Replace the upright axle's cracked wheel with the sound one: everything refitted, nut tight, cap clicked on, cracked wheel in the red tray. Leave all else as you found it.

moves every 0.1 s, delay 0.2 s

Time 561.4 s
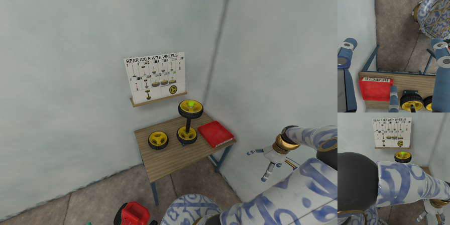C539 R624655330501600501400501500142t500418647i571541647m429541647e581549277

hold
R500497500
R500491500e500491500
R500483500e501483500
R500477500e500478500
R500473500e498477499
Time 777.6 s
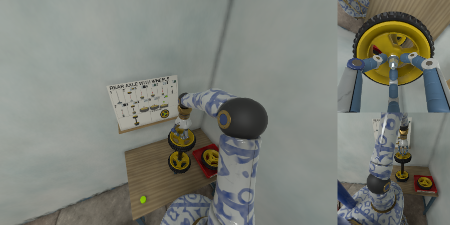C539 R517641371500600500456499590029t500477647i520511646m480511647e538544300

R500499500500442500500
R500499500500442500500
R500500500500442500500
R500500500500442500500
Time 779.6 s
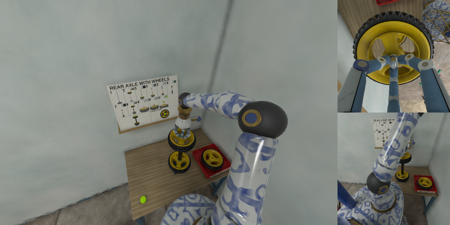C539 R517641371500600500465500406015t500485647i514508647m487507647e553549304

R501500500500543499500t500509497i493496496m509495495
R500500500500552500500t500513495i489495493m514492492
R500500500500553500500
R500500499500553500500m513491492
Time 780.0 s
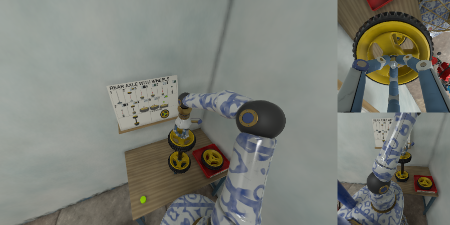C539 R517641371500600500437500422013t500485647i513507646m488507647e551548303

R500500499500554499500i489494494
R500500499500554499500m513490492
R500500499500554500500
R500500499500554500500
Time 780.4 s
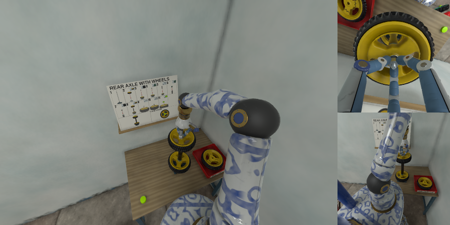C539 R517641371500600500400500492012t500486646i512507646m488507647e545546301

R500500499500553500500
R500500499500553499500
R500500499500553499500
R500500499500553500500
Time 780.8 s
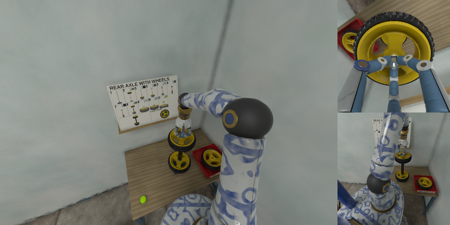C539 R517641371500600501425499566012t500486646i512507646m488507647e540544300

R500500499500554500500
R500500499500554500500
R500500500500554500500e495500499
R500500500500553500500
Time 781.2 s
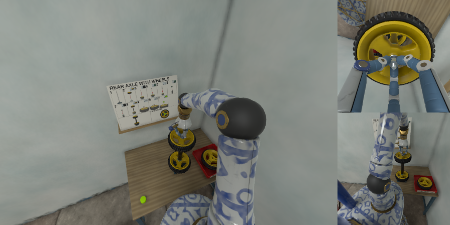C539 R517641371500600500496500600012t500486646i512507646m488508647e535544299

R500500499500553499500
R500500499500554499500
R500500500500553500500m512489492
R500500500500553500500
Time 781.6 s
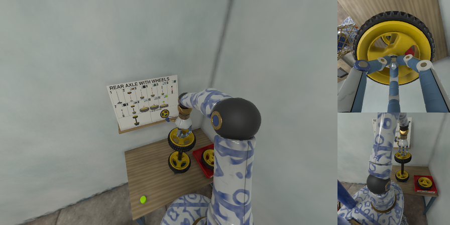C539 R517641371500600500570500572012t500486646i512507646m489508647e532544299

R500501499500554499500
R500501499500554499500
R500500500501553499500
R501500500501553499500
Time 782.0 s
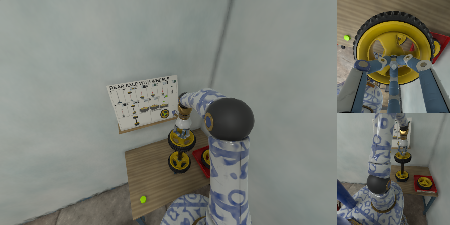C539 R517641371500600500600500499012t500486646i512507646m489507647e529544298

R501500500500550499500
R500501500500531500500
R500500500500511500500
hold
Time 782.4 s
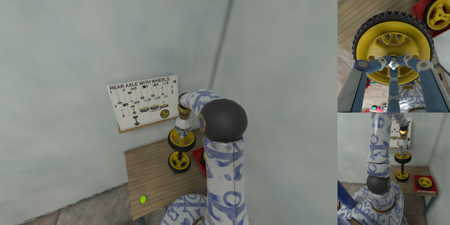C539 R517641371500600500570500429012t500486647i512507646m488507647e525544298

hold
R500500500500503500500t500508497i491496496m509492495
R500500500500505500500t500503499i497499499m503497499
R500500500500504500500t500499500i501500500m499500500
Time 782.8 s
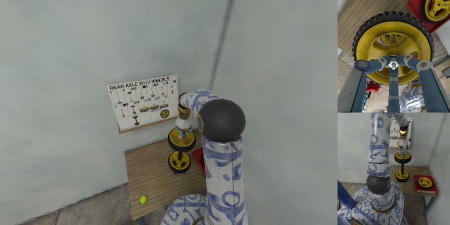C539 R517641371500600500563500422012t500486647i512507646m488507647e525544298

Rt500499500i501500500m499501500
Rt500498499i502501499m498501499
R501501500500496500500t500498499m498501499
R501500499500475500500t500494500i505503500m494503500
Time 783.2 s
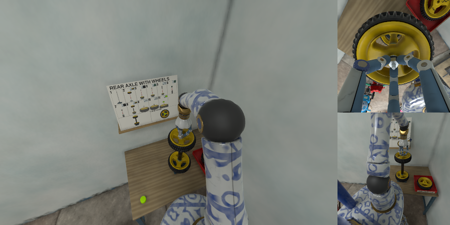C539 R517641371500600500558500419015t500484647i514508647m487508647e524544298

R500500499500454500500t500494500m494503500
R499500500500444501500
R500500500500442501500m498501500
R500500500500442500500i501501500e512500502
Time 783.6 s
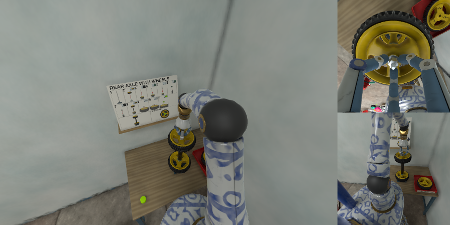C539 R517641371500600500577500436022t500480646i516509646m484510647e526544298

R500499500500442500500
R500499501499442501500
R500500500499443501500
R500500500500443501500
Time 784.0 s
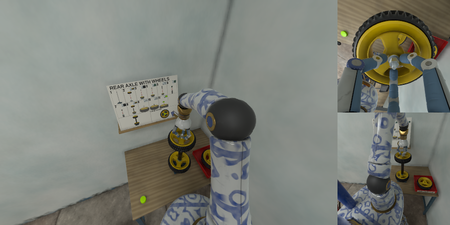C539 R517641371500600500598499517029t500477646i519511646m480511647e530543298

R500500500500442501500
R500500500500442500500
R500500500500442500500
R500499499500442500500
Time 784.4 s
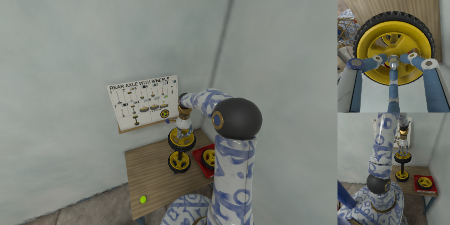C539 R517641371500600500541500591029t500477646i519511646m480511647e534544299

R500499500499442501500
R500500500499442501500
R500501500500442500500
R500500500500442500500
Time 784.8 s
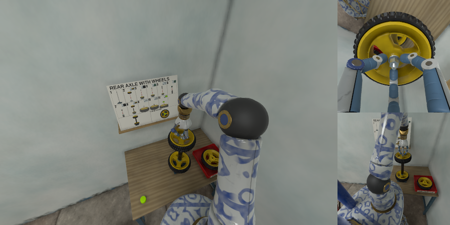C539 R517641371500600500456500590029t500477646i519511646m480511647e538544300

R500499500500442500500e514503504
R500500500500442501500
R500500500500442501500
R500500500500442500500
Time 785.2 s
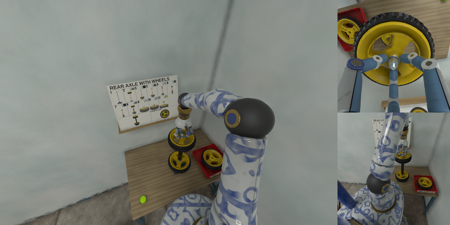C539 R517641371500600500403500524029t500477646i519511646m480511647e543545301

R500500500500442500500
R500500500500442500500
R500499500500446500500
R500499500500467500500
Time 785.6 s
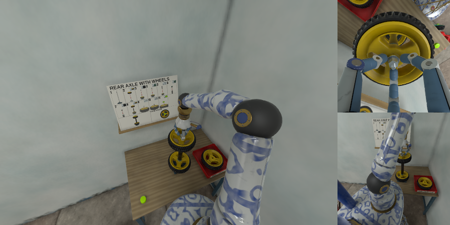C539 R517641371500600500419500441029t500477646i519511646m480511647e549547303

R501500500500489500500
hold
R500500500500500500500
hold
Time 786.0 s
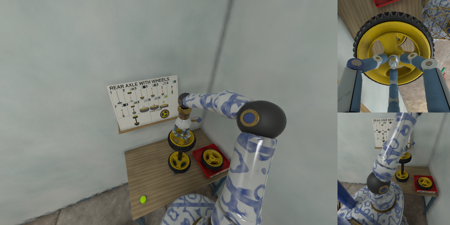C539 R517641371500600500459500409029t500477646i519511646m480511647e552549304

R500500500500499500500t500502500i498499500m503499500
R500500499500495500500t500504500i496497500m505497500
R499499499500491500500t500504500
R500499500500493500500t500504500i496497500m505497500
R500500501500497500500t500504500i496498500m505497500
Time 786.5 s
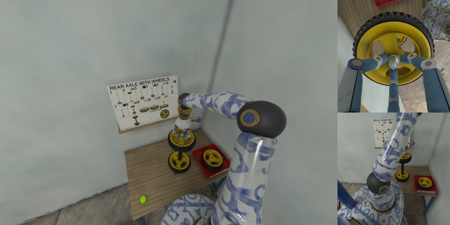C539 R517641371500600500462500407025t500479646i518511646m482510647e552549304

R500500500t500504500i496498500m505497500
Rt500504500i496498500m505497499
Rt500501500i499499500m502499499
R500500500500504500500t500506497i492495495m510495494
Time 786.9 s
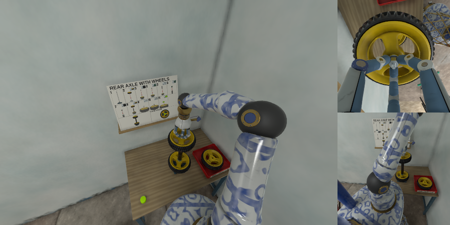C539 R517641371500600500469500405015t500484647i514508647m488507647e553549304

R500500500500522500500t500512493i484491490m517491489
R500500500500541500500t500516491i480489487m521488486
R500500500500551500500
R500499499500553500500m519488487
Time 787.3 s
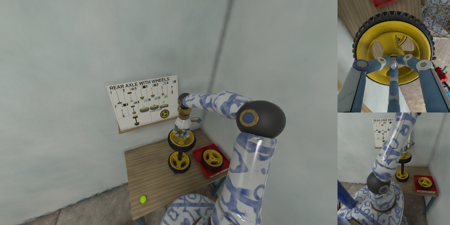C539 R517641371500600500448500415012t500485646i513506646m489507646e552549304

R500499499500553500500
R500499499500552500500i481491488
R500499499500553500500
R500500499500553499500
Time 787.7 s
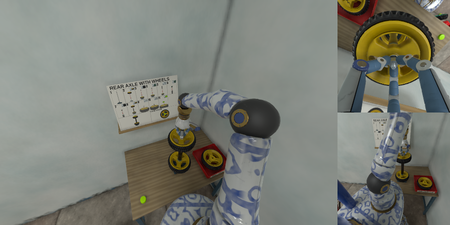C539 R517641371500600500403500477011t500485646i512506646m489506646e546546302

R500500499499552499500e492499499
R500499499499552500500
R500500499500553500500
R500500498500553499500
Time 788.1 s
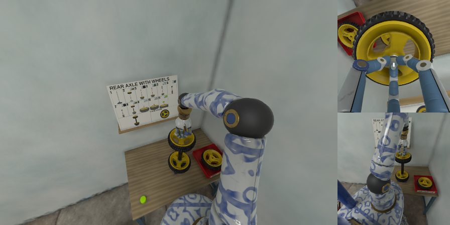C539 R517641371500600500415500553011t500486646i512507646m489507646e541545301

R500500498500552499500
R500500499500552500500
R499500499500553500500
R499500499500553500500
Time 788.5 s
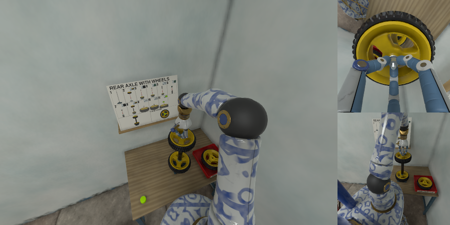C539 R517641371500600500478500598011t500486646i512507646m489507646e537544300

R499500499500552500500
R499500499500553500500
R499500499500553499500
R499500499500553499500t500514493m518487487
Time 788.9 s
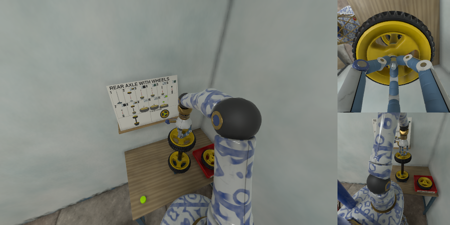C539 R517641371500600500546500589011t500486646i512507646m489507646e533544299

R499500499500552500500
R499500500500552500500
R499500500500553500500e495500500
R499500500500549500500
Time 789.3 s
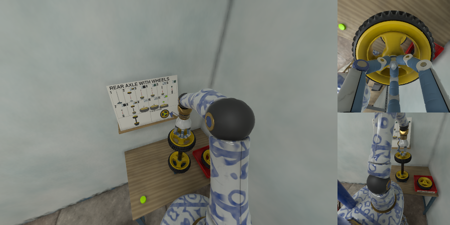C539 R517641371500600500598500520011t500486646i513506646m490507646e529544298

R499500500500531500500i478494488m516483488
R500500501
R500500501500502499500i476497487m513481488
hold
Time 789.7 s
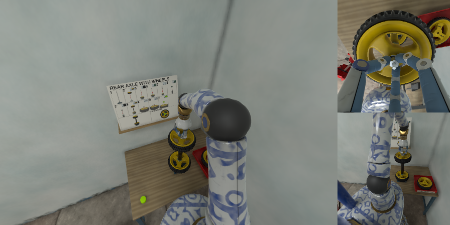C539 R517641371500600500593500464012t500486646i515503646m492510646e527544298

R500500501500500500500i475498487m512480488
Rt500511494i483494491m512487491
R500499501t500504499i493499498m503494498
Rt500499500i501500500m499500500
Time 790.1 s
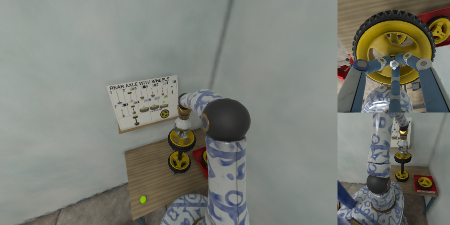C539 R517641371500600500593500464012t500486646i515504646m492510646e527544298

Ri501501500m499500500
R500499501t500498499m498500499
Rt500498499i502502499m498500499
R500499500t500494500i504504500m493502499
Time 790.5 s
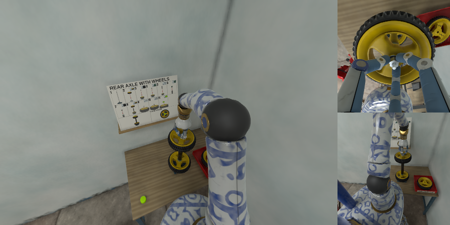C539 R517641371500600500593500464016t500484646i517504646m491512647e527544298

R500496500t500489501i508508501m485504500
R501490500t500484501i512511501m481506500
R501482500t500482500i514512500m481507500
R500474500500498500500t500485500i513510500m485507501
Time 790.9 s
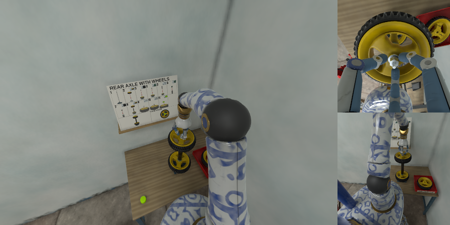C539 R517639371500600500593500464032t500475646i522509647m481514646e527543298

R499471498500491500500
R496472496500483500500
R488480489500478500500m498500500
R478489480499475500500
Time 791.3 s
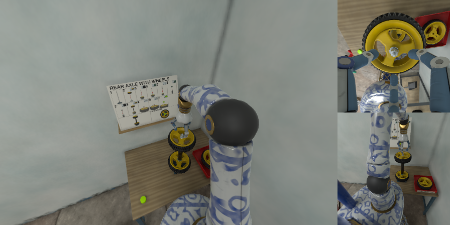C539 R517629370500600501596500473066t500458646i535520647m464521647e528542294

R469495471499470500500
R464499466499464500500
R463510466500462500500
R466523469499462501500
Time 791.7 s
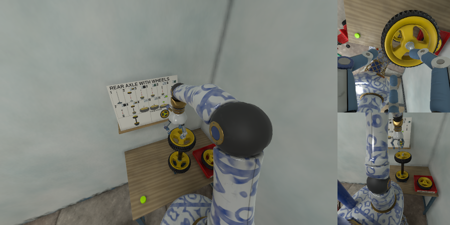C539 R508624362500600500600500507068t500458646i536521647m463521647e528539287

R472535474499462501500
R477543479499462501500
R479547481499461501500
R480547482500461501500
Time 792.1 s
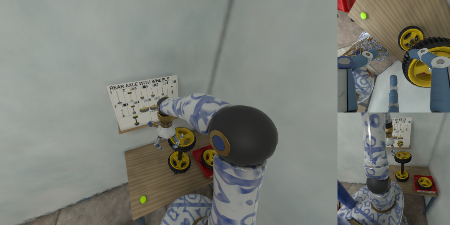C539 R493636348500600500575499566068t500458646i536521647m463521647e526537283

R481546482500462501500
R481546481500462501500
R480546481500462501500
R479546481500462501500
